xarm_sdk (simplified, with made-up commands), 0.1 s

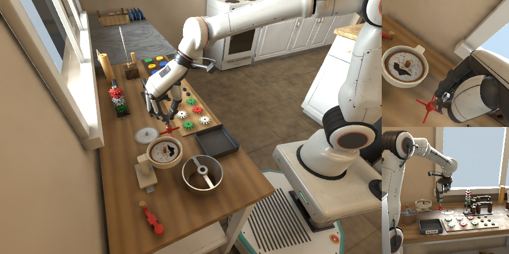R 613 -198 976, 0 0 -100, 98 21 0, 1, tips 21 54 177, 34 77 179, 9 76 177, -14 61 80, -31 60 72. Camera 623 316 1414, -13 -71 -70, -98 19 -1
arm.set_servo_cartesian([613.1, -197.7, 976.3, -179.8, -0.2, 102.1])
arm.set_gripper_position(9)
arm.move_thumb(20.7, 53.8, 176.6)
arm.move_index(34.1, 76.8, 178.7)
arm.move_middle(8.5, 76.3, 177.3)
arm.move_ring(-14.4, 60.8, 79.5)
arm.move_little(-31.2, 59.6, 72.1)

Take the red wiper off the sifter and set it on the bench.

arm.set_servo_cartesian([613.4, -197.4, 951.0, -179.8, 0.2, 102.0])
arm.set_gripper_position(0)
arm.move_thumb(22.9, 66.1, 173.0)
arm.move_index(32.2, 68.4, 175.8)
arm.move_middle(8.3, 72.9, 175.9)
arm.move_ring(-14.8, 61.3, 79.2)
arm.move_little(-30.3, 58.9, 72.3)
